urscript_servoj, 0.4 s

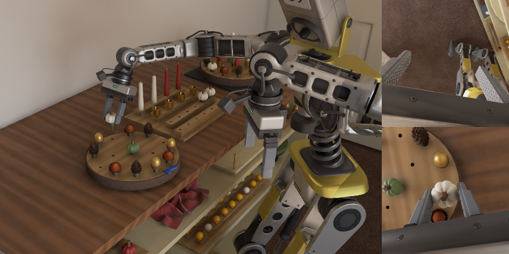R joints 68 52 -68 73 -92 68 -29, 577 -310 114, 29 30 -91, 71 -70 0, 41. L joints 7 115 19 119 125 -99 35, 296 341 356, 0 0 -100, 0 -100 0, 110. Torso joints 422. Base. Camera 608 1184 914, -17 -86 -49, -98 18 3
servoj([1.1826, 0.9039, -1.1799, 1.2705, -1.6112, 1.1927, -0.5112]) # right
rq_move(161) # right
servoj([0.1145, 2.0121, 0.3390, 2.0766, 2.1825, -1.7215, 0.6048]) # left
rq_move(0) # left
set_torso([0.422])
set_base([0.000, 0.000, 0.0000])

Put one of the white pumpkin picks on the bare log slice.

servoj([1.1680, 0.8983, -1.1821, 1.2579, -1.6110, 1.1780, -0.5253]) # right
rq_move(252) # right
servoj([0.1130, 2.0130, 0.3398, 2.0760, 2.1831, -1.7208, 0.6047]) # left
set_base([0.000, 0.000, 0.0002])
